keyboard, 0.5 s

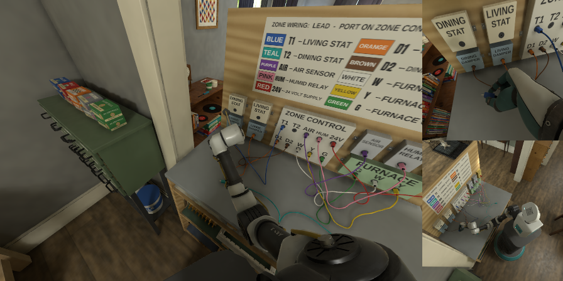R 99 485 597, -39 74 55, 88 12 46, 2, tips 15 34 125, 17 56 126, 7 45 63, -10 42 56, -22 42 51. Base. Head -25 39. Camera 1474, 1 65 76, 100 -1 0

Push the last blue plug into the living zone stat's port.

> d43 r26 w22 e19 j8 x2 ring 0 2 -1
